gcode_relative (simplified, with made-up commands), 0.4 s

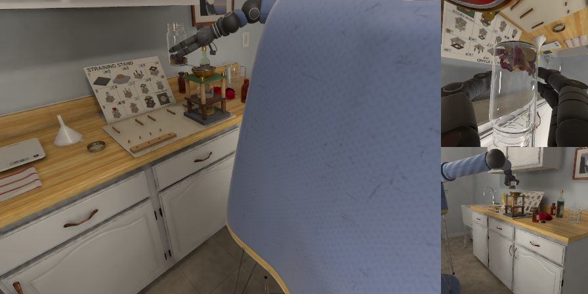R 841 -195 1260, 67 62 -41, -68 73 0, 75, tips 0 -49 176, 15 50 178, -15 47 178. Base. Camera -110 419 1426, 64 -57 -52, -68 -73 -2

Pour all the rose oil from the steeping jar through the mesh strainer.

G91 G1 X-8.8 Y87.6 Z-29.0 A-0.1 B0.1 C-0.2 S60.5
